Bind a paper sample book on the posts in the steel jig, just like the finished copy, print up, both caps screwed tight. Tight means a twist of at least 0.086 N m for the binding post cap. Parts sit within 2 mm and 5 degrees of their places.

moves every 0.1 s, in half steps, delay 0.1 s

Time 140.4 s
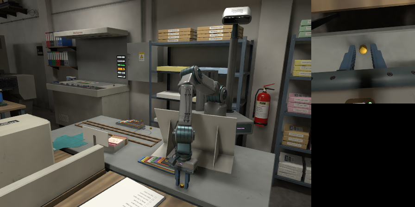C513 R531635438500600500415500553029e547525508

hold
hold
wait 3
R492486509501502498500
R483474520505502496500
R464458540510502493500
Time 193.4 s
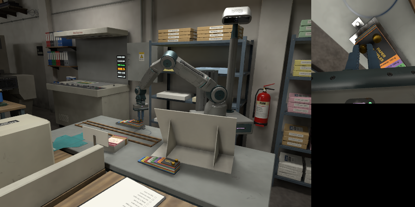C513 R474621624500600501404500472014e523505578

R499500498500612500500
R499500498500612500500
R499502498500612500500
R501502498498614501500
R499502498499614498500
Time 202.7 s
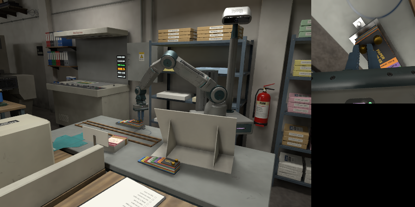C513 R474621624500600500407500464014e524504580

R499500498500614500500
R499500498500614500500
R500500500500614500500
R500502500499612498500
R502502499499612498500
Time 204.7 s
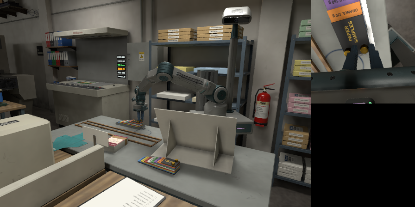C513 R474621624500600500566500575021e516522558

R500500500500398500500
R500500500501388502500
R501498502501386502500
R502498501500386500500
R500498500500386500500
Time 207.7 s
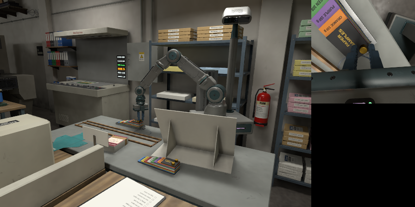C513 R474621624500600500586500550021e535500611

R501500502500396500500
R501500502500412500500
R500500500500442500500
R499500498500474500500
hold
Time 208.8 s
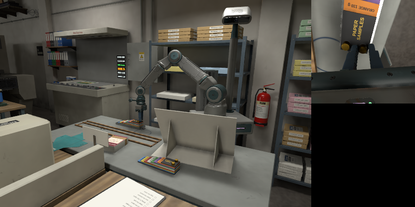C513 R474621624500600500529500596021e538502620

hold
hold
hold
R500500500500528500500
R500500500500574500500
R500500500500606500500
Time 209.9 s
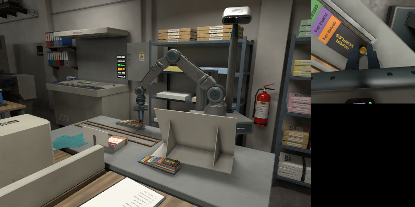C513 R474622624500600500599500511014e534500609

R500500500500616500500
R500500500500616500500
R500500500500618500500
R500500500500618500500
R499500498500616500500
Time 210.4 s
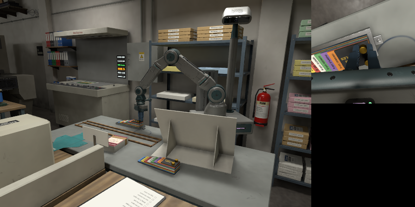C513 R474622624500600500560500420014e530499599

R499500498500616500500
R499500498500616500500
R499500498500616500500
R499500498500616500500
R499500498500616500500
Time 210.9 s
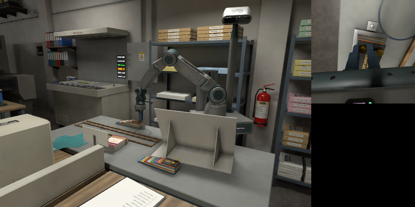C513 R474622624500600500461500408014e526501588

R499500498500616500500
R499500498500616500500
R499500498498616501500
R499500498498616501500
R499500498500618500500
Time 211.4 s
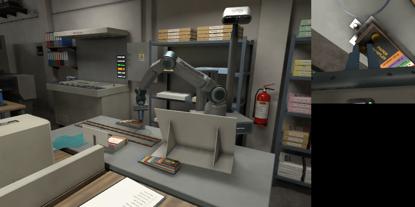C513 R474622624500600500401500487014e523506578

R499500498499618498500
R499500498500616500500
R500502500500616500500
R500502500500616500500
R500502500499616498500
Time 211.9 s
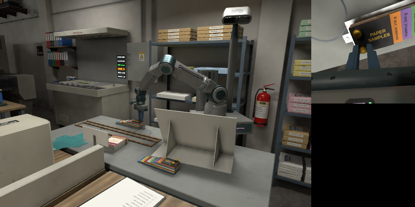C513 R474622624500600500438500579014e520512568

R499500498500618500500
R499502498500618500500
R499500498500608500500
R502500499499592498500
R501500498500562500500
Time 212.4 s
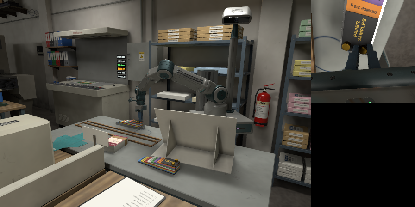C513 R473621624500600500532500595015e517519561

R501502498498530501500
hold
hold
R501502498500500500510
R501502498500500500506
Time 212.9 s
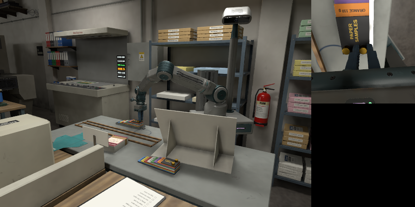C513 R474622624500600500550500586015e517521560

R502500499
R502490501
R502478501500500500517
R508458498
R515436496499500498540
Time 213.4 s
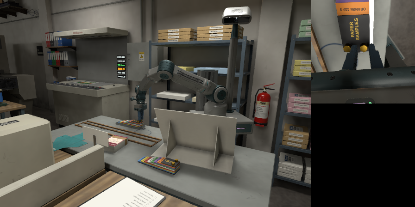C513 R474619624499600500550500586036e517520559

R525420493499500498534
R535416492500500500517
R539422491
R541432490
R535452492
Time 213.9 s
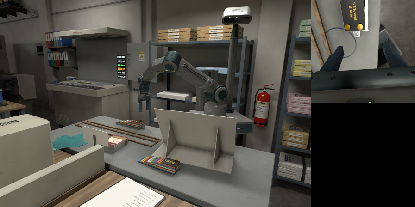C513 R482599622499600500550500586079e526506555

R525474493
R512492497
R504498499
hold
hold
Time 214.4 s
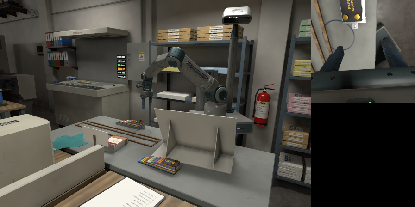C513 R486594621500600500550500586079e531501553

hold
hold
hold
hold
hold
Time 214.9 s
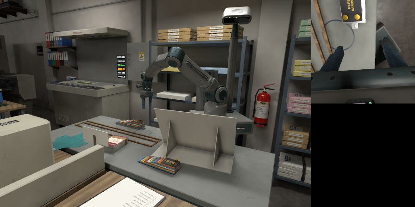C513 R486594621500600500550500586079e531501553

done
